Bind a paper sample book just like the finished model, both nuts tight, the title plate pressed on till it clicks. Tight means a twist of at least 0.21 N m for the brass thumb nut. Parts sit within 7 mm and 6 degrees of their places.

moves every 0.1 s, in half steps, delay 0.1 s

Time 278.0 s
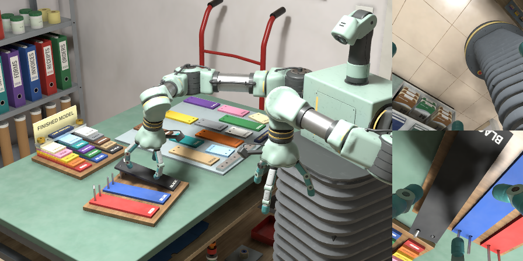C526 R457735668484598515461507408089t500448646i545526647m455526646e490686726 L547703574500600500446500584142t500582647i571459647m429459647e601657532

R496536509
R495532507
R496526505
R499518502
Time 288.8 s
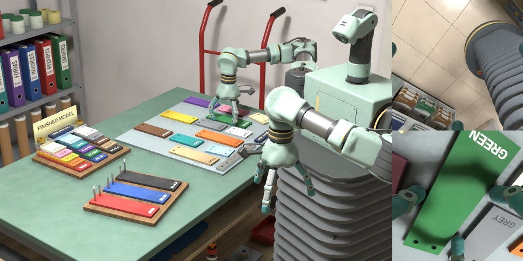C526 R525749790497600496443495418076t500453647i539523647m460523647e597684793 L546703575500600500446500584142t500582647i571459647m429459647e600657532

R503500499t500508500i496497500m509495500
Rt500499500i496496500m504496500
Ri496496500m504496500
hold
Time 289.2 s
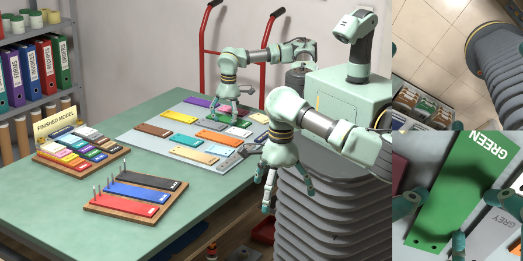C526 R525749790497600496443495418069t500453647i534521647m466521647e597684793 L546703574500600500446500584142t500582647i571459647m429459647e600657532

Rt500504499i497497499m503497499
Rt500508499i494495498m507495498
Rt500511498i491493497m510493497
hold
Rt500511499i493494498m507493498
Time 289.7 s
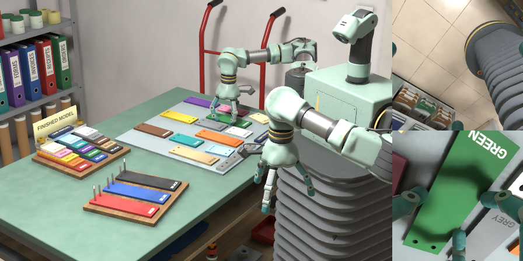C526 R525749790497600496443495418062t500454646i530520646m471520646e597684793 L547703575500600500446500584142t500582647i571459647m429459647e600657532

hold
hold
R503496499t500509499i496495499m504494499
R503486499t500508499i497495499m503494499
R503462499i498495500m502495499
